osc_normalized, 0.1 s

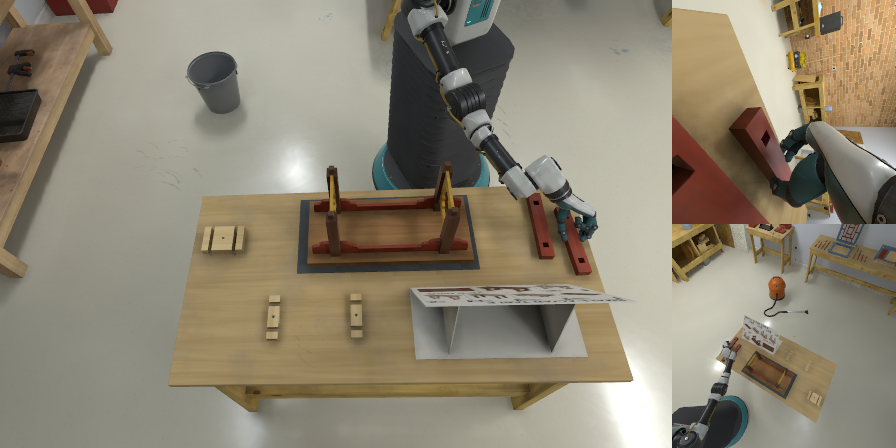R 777 -61 20, 58 -22 -78, 36 93 1, 30, tips 15 23 124, 24 68 125, 6 67 125, -10 40 57, -21 38 54. Base. Camera 1126 -850 1156, -50 15 -85, 38 92 -6

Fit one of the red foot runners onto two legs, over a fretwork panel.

[0.008, 0.003, 0.066, 0.000, 0.000, 0.000, 0.70, 0.000, 0.000, 0.000, 0.000, 0.000, 0.000, 0.000, 0.000, 0.000, 0.000, 0.000, 0.000, 0.000, 0.000, 0.000, 0.000, 0.000, 0.000]
